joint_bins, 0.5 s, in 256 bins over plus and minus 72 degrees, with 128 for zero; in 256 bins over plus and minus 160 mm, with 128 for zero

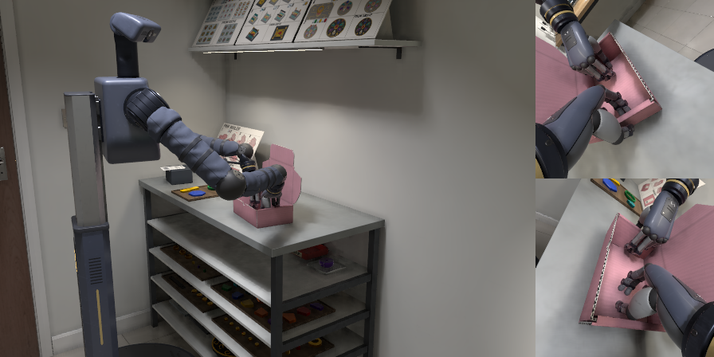R joints 41 30 -58 82 74 -57 -44, 520 -79 868, 1 1 -100, 22 97 1, 18, tips 15 31 124, 24 65 126, 6 64 125, -10 40 66, -21 39 59. L joints 50 30 -69 81 77 -62 -46, 515 82 878, 0 14 -99, -7 99 14, 22, tips 15 -28 124, 23 -65 125, 6 -66 124, -10 -43 60, -22 -40 54. Torso joints 810. Base. Camera -212 -1735 1457, 39 89 -23, 91 -41 0

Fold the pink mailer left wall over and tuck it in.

128 128 128 128 128 128 128 75 128 126 127 127 128 128 128 128 128 128 128 128 128 128 128 128 128 128 128 129 128 127 19 129 124 126 128 129 127 129 129 127 128 127 127 128 128 127 128 128 128 128
